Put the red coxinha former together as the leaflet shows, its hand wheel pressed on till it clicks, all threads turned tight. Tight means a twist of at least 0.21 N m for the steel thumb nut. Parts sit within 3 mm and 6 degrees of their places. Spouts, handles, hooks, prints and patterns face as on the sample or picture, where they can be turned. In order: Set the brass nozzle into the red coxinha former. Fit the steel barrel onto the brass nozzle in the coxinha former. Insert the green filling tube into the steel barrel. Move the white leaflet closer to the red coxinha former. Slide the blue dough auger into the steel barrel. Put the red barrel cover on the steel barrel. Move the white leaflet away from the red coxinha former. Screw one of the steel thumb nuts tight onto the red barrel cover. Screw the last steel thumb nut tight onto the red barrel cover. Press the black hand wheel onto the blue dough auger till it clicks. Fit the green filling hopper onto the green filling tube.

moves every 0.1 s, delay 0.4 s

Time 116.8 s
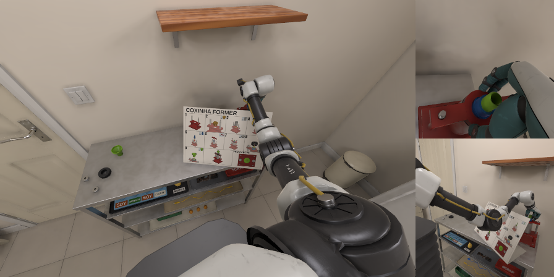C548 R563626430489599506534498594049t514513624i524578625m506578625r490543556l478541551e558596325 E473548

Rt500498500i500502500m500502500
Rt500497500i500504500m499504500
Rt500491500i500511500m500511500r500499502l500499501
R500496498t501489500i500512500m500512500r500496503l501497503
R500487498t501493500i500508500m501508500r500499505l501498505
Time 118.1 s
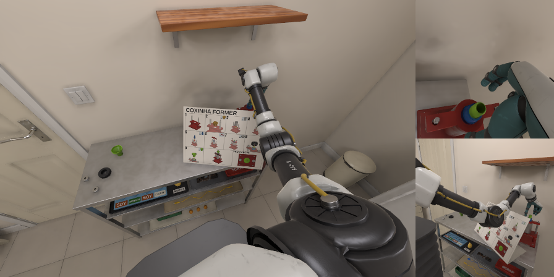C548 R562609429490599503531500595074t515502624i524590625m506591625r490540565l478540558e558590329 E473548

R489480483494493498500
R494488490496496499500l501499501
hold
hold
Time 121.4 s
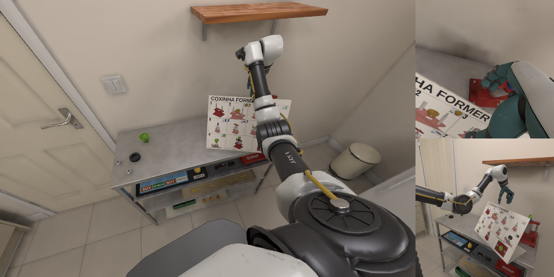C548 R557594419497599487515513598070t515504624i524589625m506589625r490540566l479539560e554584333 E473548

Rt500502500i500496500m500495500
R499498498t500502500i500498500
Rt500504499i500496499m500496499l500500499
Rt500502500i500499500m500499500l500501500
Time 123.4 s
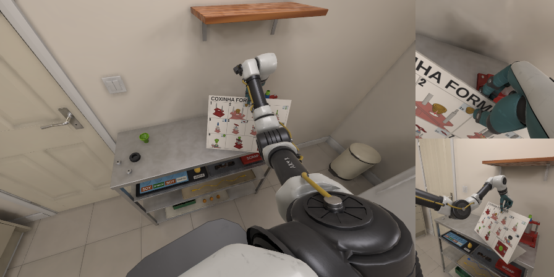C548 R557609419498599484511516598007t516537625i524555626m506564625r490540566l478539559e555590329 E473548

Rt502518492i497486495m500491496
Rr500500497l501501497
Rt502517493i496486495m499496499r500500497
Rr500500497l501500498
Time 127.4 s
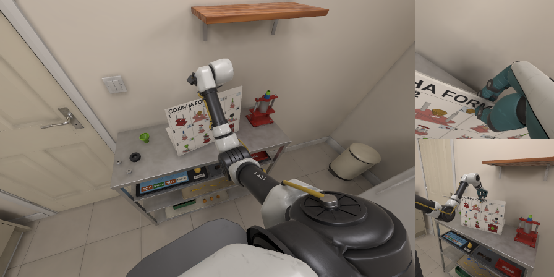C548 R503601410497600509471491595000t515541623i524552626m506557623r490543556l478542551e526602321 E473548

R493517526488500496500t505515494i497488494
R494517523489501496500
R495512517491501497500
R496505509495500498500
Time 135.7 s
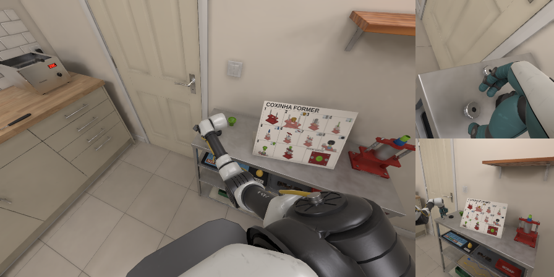C548 R505661405500600500472500596050t515514624i524579625m506579625r490540566l479539560e531618305 E473548

hold
R500497500
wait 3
R500506498t500505500i500495500m501495500
R500513498
R500518498t500505500i500495500m500495500
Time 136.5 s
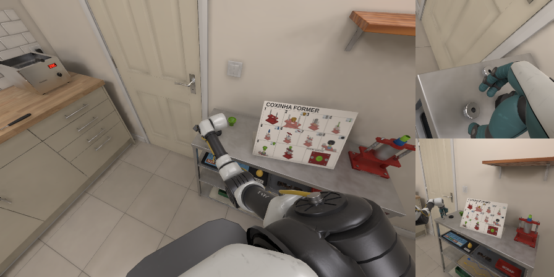C548 R505661406500600500472500596050t515514624i524579625m506579625r490540566l479539560e531618305 E473548

R500515499t500504500i500495500m500495500
R499510499t500504500i500495500m500495500
R499503499i500495500m500495500
Rt500504500i500494500m500495500
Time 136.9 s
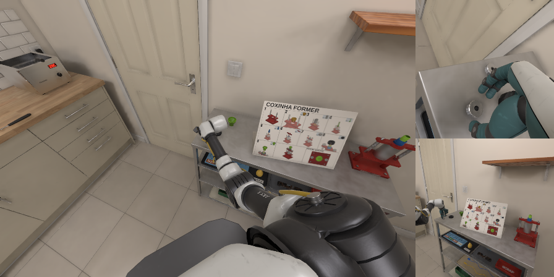C548 R505665406500600500472500596041t515519624i524575626m507574625r490540566l479539560e531618305 E473548

Rt500504500i500495500m500495500
Rt500504500i500494500m500495500
Rt500504500i500494500m500495500
Rt500504500i500494500m500495500
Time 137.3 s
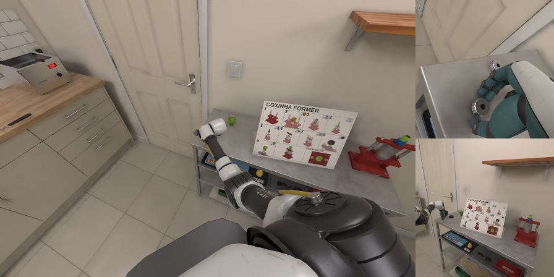C548 R505668406500600500472500596031t515523624i524568626m506568625r490540566l479539560e530618305 E473548

Rt500504499i500498499m500498499
Rt501512497i499495498m500496498r500500498l500501498
Rt502521494i498492497m499493496r500500497l501500497
Rt502522494i498490497m499491496l501501497
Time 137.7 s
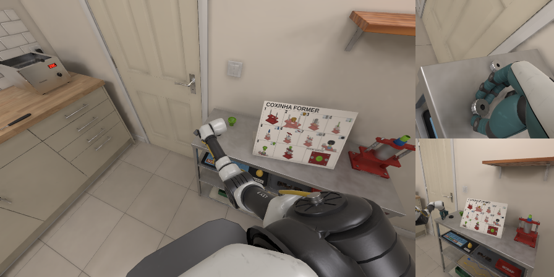C548 R505668406500600500472500596023t515525625i524563626m506563626r490540566l479539560e530618305 E473548

Rt502521494i498488497m499489496r500500497l501501497
Ri498488496r500500497
R500492499l500500498
R500482499r500500497l500500498
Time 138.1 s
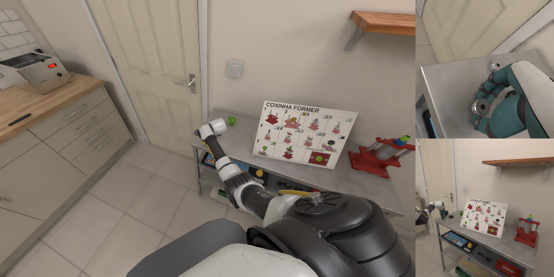C548 R505668406500600500472500596020t515528624i524563625m506563625r490540563l479539557e530618305 E473548

R502468500
R504457501500501500500t502521493r500501497l500501498
R510450504500502499500
R515450507500503500500
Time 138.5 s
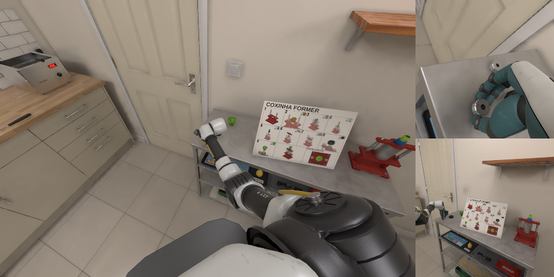C548 R505666406500600500472500596020t515528624i523562625m505562625r490540560l479540554e531618305 E473548

R522451510500503500500r499501499l500501498
R528451513
R532451515500502500500
R534449516500503500500r500501499
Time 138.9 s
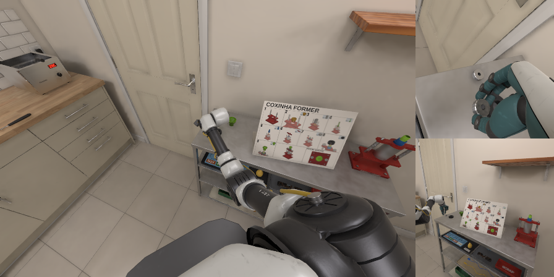C548 R508649408500600500474500597020t515528624i523562625m505562625r490541557l479541552e533616308 E473548

R534449516499503500500
R535449516500503499500
R534450515500503499500
R534450515500503500500
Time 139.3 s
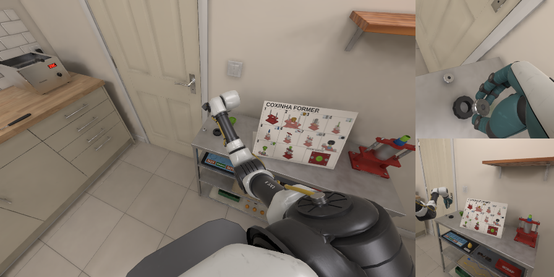C548 R520631413500600500477500597020t515528624i523562625m505562625r490542556l478542551e541609316 E473548

R532452515500502500500
R531455514500502500500
R525463511500502500500
R519471508500502500500
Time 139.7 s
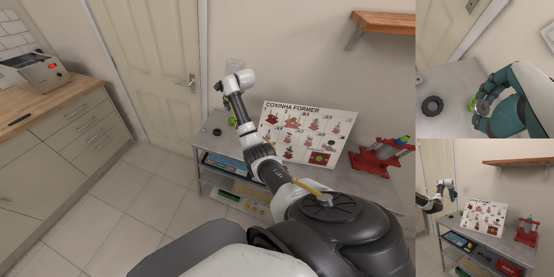C548 R533612420500600500481500598020t515528624i523562625m505562625r490542556l478542551e548599325 E473548

R512481504
R505489501
hold
hold
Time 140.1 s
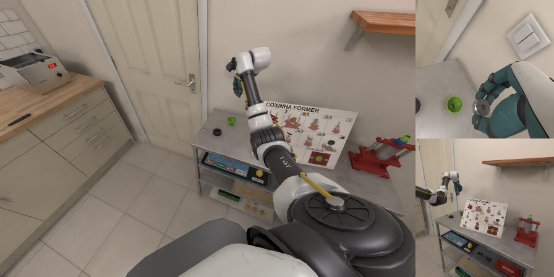C548 R544598425500600499483501599020t515528624i523562625m505562625r490542556l478542551e551587331 E473548

hold
hold
hold
R499498497
hold
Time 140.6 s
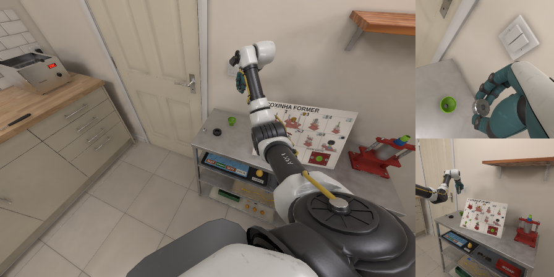C548 R546596425500600499484501599020t515528624i523562625m505562625r490542556l478542551e551586332 E473548

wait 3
B500496495
B499490486
R501498499 B499483476
B498476466
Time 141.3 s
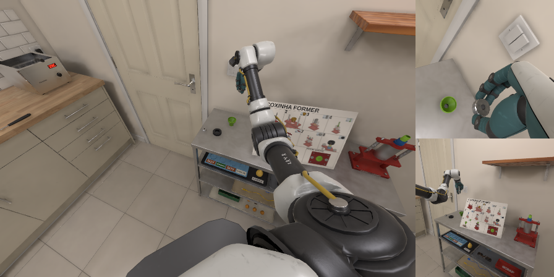C548 R545596425500600500484501599020t515528624i523562625m505562625r490542556l478542551e551586332 E473548

B497469456
B496464449
B496459441
B495456436
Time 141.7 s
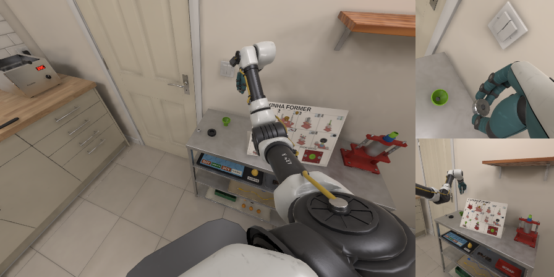C548 R547596426501600500484501599020t515528624i523562625m505562625r490542556l478542551e553586333 E473548

B494452432
B494450429
B494450429
B494450428
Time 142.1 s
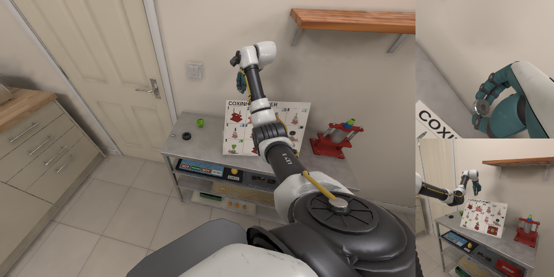C548 R546596425500600499484501599020t515528624i523562625m505562625r490542556l478542551e552586332 E473548

B494451430
B494453433
B495457438
B496462445
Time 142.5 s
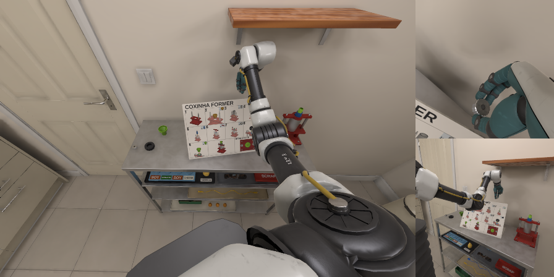C548 R545596425500600499484501599020t515528624i523562625m505562625r490542556l478542551e551586331 E473548

B497467452
B497472460
B498479470
B499487481
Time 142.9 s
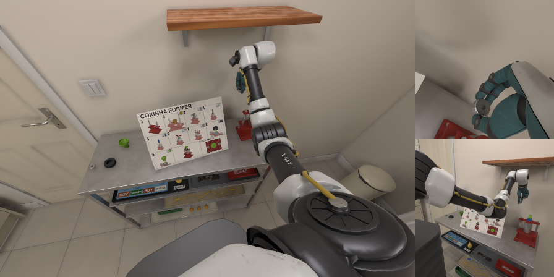C548 R545596425500600499484501599020t515528624i523562625m505562625r490542556l478542551e550586331 E473548

B500494491
hold
hold
hold
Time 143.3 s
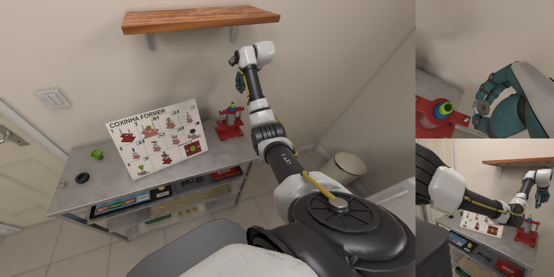C548 R544596425500600499484500599020t515528624i523562625m505562625r490542556l478542551e549586332 E473548

hold
hold
hold
hold
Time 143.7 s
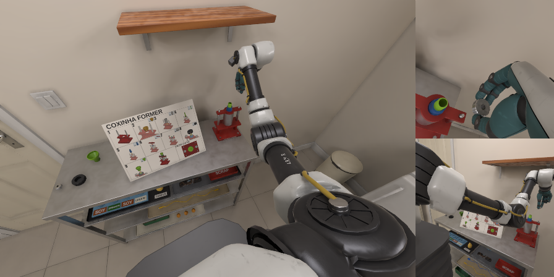C548 R545595425500600500484500599020t515528624i523562625m505562625r490542556l478542551e551586332 E473548

hold
R502507501500502500500
R505517505500504500500
R507531506500506500500
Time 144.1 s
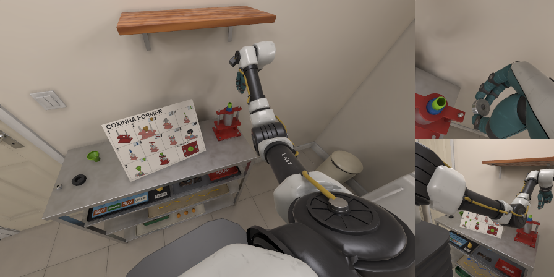C548 R545596425500600499484501599020t515528624i523562625m505562625r490542556l478542551e551586332 E473548

R506536505500507500500
R503536502500506500500
R501528501501505500500
R499522499501503500500
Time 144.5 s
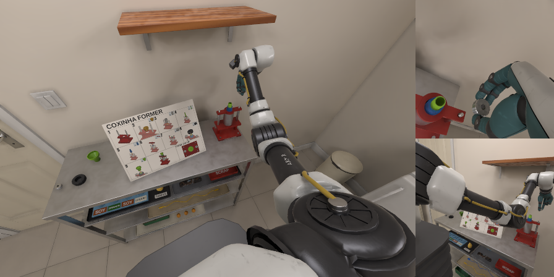C548 R547602427500600499488501599020t515528624i523562625m505562625r490542556l478542551e551587332 E473548

R500516498
R500508498
R500502498
hold
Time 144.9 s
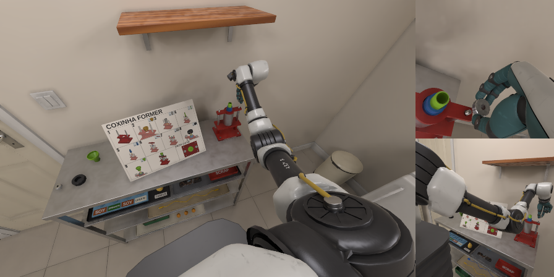C548 R548615428500600499495501600020t515528624i523562625m505562625r490542556l478542551e551592329 E473548

hold
hold
R499498498
R499500499
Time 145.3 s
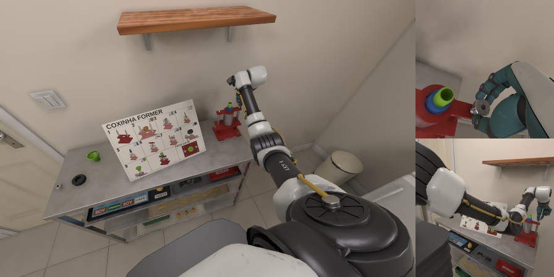C548 R548618428500600500495500600020t515528624i523562625m505562625r490542556l478542551e551593328 E473548

R499501499
R500503499
R500503498
R500505498
R499503498
R499503498500501500500
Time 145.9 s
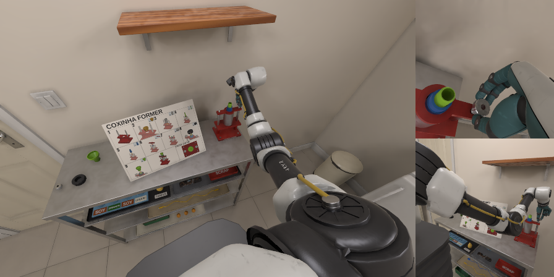C548 R548619429500600500495500600020t515528624i523562625m505562625r490542556l478542551e551594328 E473548

R499501498500507500500
R499500498500515500500
R499498498500520499500
R499498499500520499500
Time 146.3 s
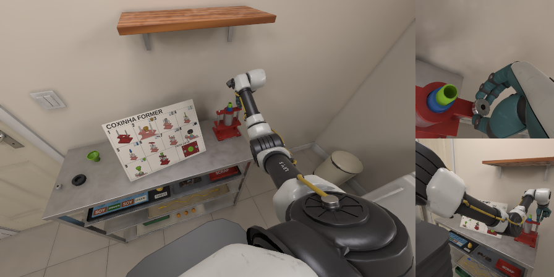C548 R548621428500600500496500600020t515528624i523562625m505562625r490542556l478542551e551595327 E473548

R500498499500513500500
R500498498500506500500
R500498498t505522494r500501500
hold
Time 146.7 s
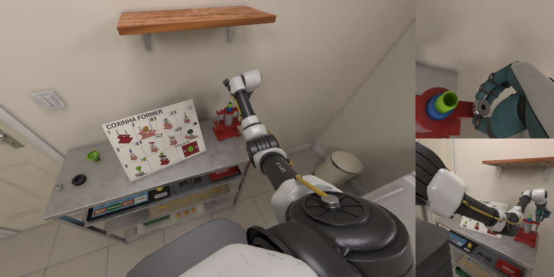C548 R548622429500600499518501598020t513528624i523562625m505562625r490542556l478542551e547595327 E473548

hold
Rt502512497i499494498m500495498
Rt500501500i500499500m500499500
Rt499498500i500502500m500502500r500499500
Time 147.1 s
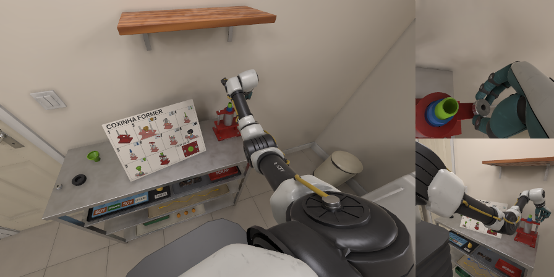C548 R548622429500600499523501597020t514527624i523561625m505562625r490543556l478542551e546595328 E473548

Rt500496500i500504500m500504500
R499499495t500492499i500510499m500510499r500499502l500499501
R499500492t501489500i500514500m500514500r500497503l500498504
R500499489t501494500i500510500m501510500r500499506l501498506
R502498487m501504500r500499504l500500504
R505497485r500500503l500500502
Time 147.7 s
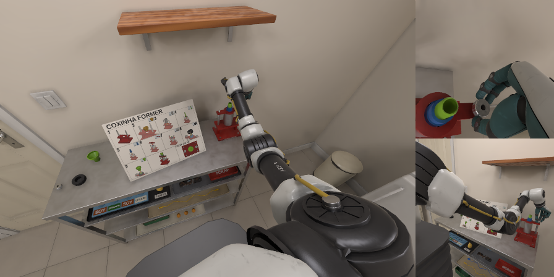C548 R548622428500600499523501597029t514523624i524567625m505567625r490542556l478542551e546595327 E473548

R509497485r500500502l500500502
R511498485i499495500r500500502
R511498484500501500500i499491500r500500502
R501498484i498487499r500500502l500500502
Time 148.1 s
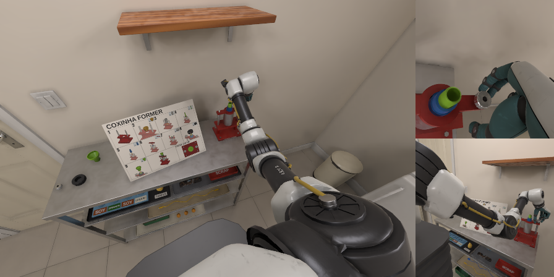C548 R549622424500600500523500597047t514517624i524580625m506577625r490540562l478540556e549599324 E473548

R490498487500500500500i499486499r500500502
R480498494i499487499l501500501
R475499500l501499501
R472499504
